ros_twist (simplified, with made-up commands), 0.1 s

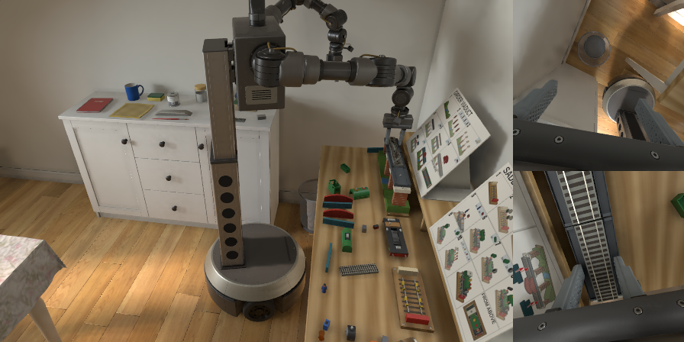R 615 -100 942, -1 0 -100, -97 26 1, 43. L 481 440 1060, 0 0 -100, 0 -100 0, 110. Base. Camera -54 -1458 1716, 5 84 -54, 100 -7 -3

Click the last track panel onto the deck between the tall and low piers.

right_twist: {linear: {x: -0.013, y: -0.027, z: 0.069}, angular: {x: 0.00, y: 0.00, z: 0.00}}
right_gripper: {position: 0.043}
left_twist: {linear: {x: 0.000, y: 0.000, z: 0.000}, angular: {x: 0.00, y: 0.00, z: 0.00}}
left_gripper: {position: 0.110}
cmd_vel: {linear: {x: 0.000, y: 0.000}, angular: {z: 0.00}}
